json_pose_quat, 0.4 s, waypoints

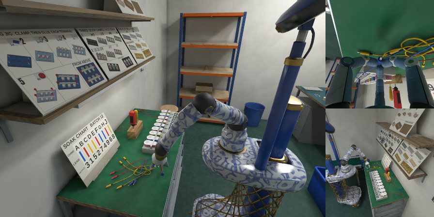R 494 117 46, 22 -46 -86, 97 -2 26, 8, tips 0 -13 132, 10 7 132, -8 5 132. Base. Camera 266 919 837, 21 -87 -43, -97 -24 0
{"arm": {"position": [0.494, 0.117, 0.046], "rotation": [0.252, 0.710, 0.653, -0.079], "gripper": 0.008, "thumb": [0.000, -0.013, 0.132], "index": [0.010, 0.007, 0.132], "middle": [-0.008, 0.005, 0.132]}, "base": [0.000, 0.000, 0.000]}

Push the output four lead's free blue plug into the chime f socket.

{"arm": {"position": [0.470, 0.082, 0.044], "rotation": [0.197, 0.848, 0.479, -0.114], "gripper": 0.000, "thumb": [0.000, -0.009, 0.129], "index": [0.006, 0.003, 0.128], "middle": [-0.004, 0.002, 0.128]}}
